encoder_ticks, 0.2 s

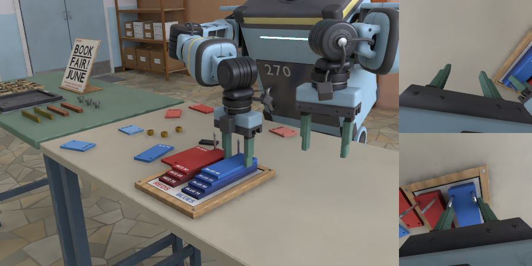R joints 116 -6 -99 67 -85 82 -104, 510 89 52, 0 -1 -100, 7 100 -1, 55. L joints 120 54 -89 98 93 -95 -128, 519 312 136, 1 0 -100, 13 -99 0, 66. Torso joints 424. Base. Camera 1211 630 434, -68 -65 -33, -68 74 -5
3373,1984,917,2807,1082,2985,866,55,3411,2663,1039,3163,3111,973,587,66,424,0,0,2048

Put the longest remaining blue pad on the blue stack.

3372,1983,916,2808,1081,2984,867,40,3411,2663,1039,3163,3111,973,587,66,424,0,0,2048
